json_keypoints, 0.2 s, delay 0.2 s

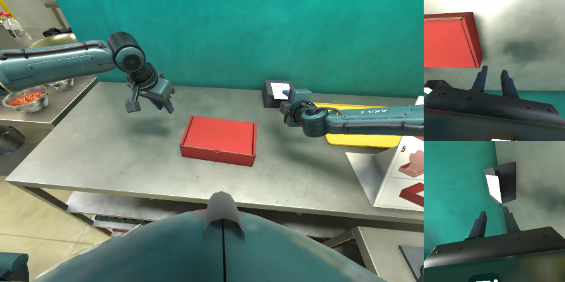R 642 -231 120, 94 5 -34, -33 -4 -94, 36. L 546 173 143, 32 -13 -94, 39 92 1, 30. Base. Head 3 49. Camera 107 4 497, 65 3 -76, 5 -100 0
{"right": {"points": [529.1, -237.3, 160.7, 651.3, -230.3, 146.6, 632.6, -232.3, 94.2]}, "left": {"points": [507.8, 188.6, 255.7, 556.1, 196.3, 143.2, 536.8, 150.1, 142.9]}, "base": [0.0, 0.0, 0.000], "head": [0.047, 0.858]}

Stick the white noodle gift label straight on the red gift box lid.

{"right": {"points": [527.7, -247.9, 152.5, 649.7, -252.8, 136.6, 630.2, -252.1, 84.4]}, "left": {"points": [507.8, 188.6, 255.7, 556.0, 196.3, 143.2, 536.7, 150.1, 142.9]}, "base": [-0.1, -0.1, 0.000]}
